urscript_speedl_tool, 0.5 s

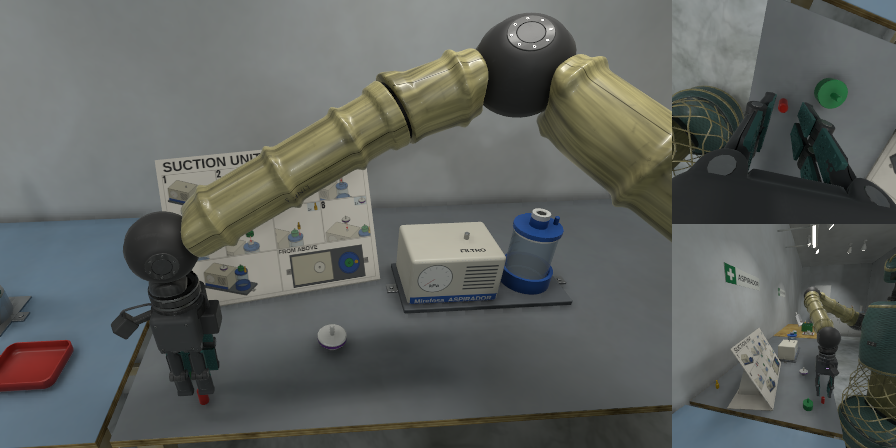R -212 529 419, 0 100 0, -7 0 100, 32. Base. Camera 597, 0 54 84, 100 1 0

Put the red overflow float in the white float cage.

speedl(in_tool([-0.002, 0.000, 0.016, 0.00, 0.00, 0.00]), a=5)
rq_move(192)
set_base([0.000, 0.000, 0.000])
